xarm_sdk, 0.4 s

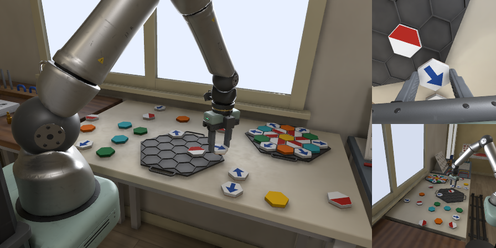R 463 -242 893, 0 0 -100, 80 -59 0, 53. Base. Camera -302 -412 1295, 86 33 -39, 37 -93 3
arm.set_servo_cartesian([462.7, -241.7, 893.4, -179.9, 0.0, 53.6])
arm.set_gripper_position(408)
base.move(0.0, 0.0, 0.0)

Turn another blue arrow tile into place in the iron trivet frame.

arm.set_servo_cartesian([460.3, -222.4, 890.5, -179.9, -0.1, 60.1])
arm.set_gripper_position(332)
